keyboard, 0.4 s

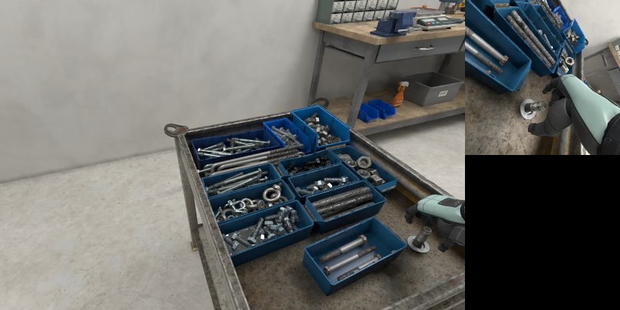R 467 524 392, 18 98 7, -36 0 93, 47, tips 16 4 125, 15 89 125, 7 43 73, -10 40 65, -22 40 57. Camera 589, -1 59 81, 100 1 0

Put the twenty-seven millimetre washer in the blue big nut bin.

> d3 f2 k5 j14 x1 ring 0 0 1 little 0 0 2
